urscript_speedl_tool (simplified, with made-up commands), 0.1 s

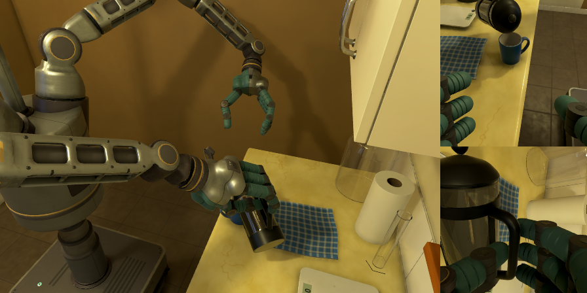R 125 633 610, 74 61 26, 64 -77 -2, 8, tips 0 -20 232, 37 12 235, 0 16 234, -37 14 233. L 110 640 1030, -11 59 -80, -99 0 14, 117, tips 0 74 232, 37 -71 235, 0 -71 235, -37 -71 235. Camera 855, 1 59 81, 100 -1 0

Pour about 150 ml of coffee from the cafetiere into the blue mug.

right: speedl(in_tool([0.006, 0.002, -0.017, 0.00, -0.09, -0.09]), a=5)
right: rq_move(255)
right: set_thumb([0.000, 0.000, 0.000])
right: set_index([0.000, 0.000, 0.000])
right: set_middle([0.000, 0.000, 0.000])
right: set_ring([0.000, 0.000, 0.000])
left: speedl(in_tool([0.002, 0.000, 0.002, 0.00, 0.00, 0.00]), a=5)
left: rq_move(107)
left: set_thumb([0.000, 0.000, 0.000])
left: set_index([0.000, 0.000, 0.000])
left: set_middle([0.000, 0.000, 0.000])
left: set_ring([0.000, 0.000, 0.000])
